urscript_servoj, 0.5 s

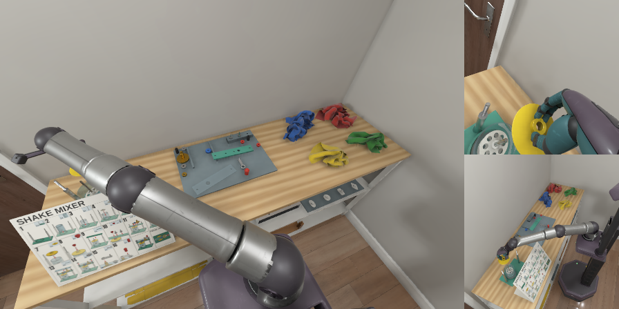R joints -46 71 -20 24 4 51 29, 669 510 242, -1 3 -100, 96 28 0, 21, tips 15 28 124, 24 63 126, 6 66 125, -10 43 56, -22 42 51. Torso joints 809. Base. Camera 16 128 832, 61 -25 -75, -37 -93 0
servoj([-0.8101, 1.2464, -0.3575, 0.4217, 0.0714, 0.8979, 0.4992])
rq_move(199)
set_thumb([0.015, 0.028, 0.124])
set_index([0.024, 0.063, 0.126])
set_middle([0.006, 0.066, 0.125])
set_ring([-0.010, 0.043, 0.056])
set_little([-0.022, 0.042, 0.051])
set_torso([0.809])
set_base([0.000, 0.000, 0.0000])

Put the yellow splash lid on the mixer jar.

servoj([-0.8865, 1.2029, -0.3840, 0.5388, 0.0483, 0.8499, 0.5536])
rq_move(238)
set_thumb([0.016, 0.042, 0.120])
set_index([0.023, 0.055, 0.123])
set_middle([0.006, 0.060, 0.123])
set_ring([-0.010, 0.044, 0.055])
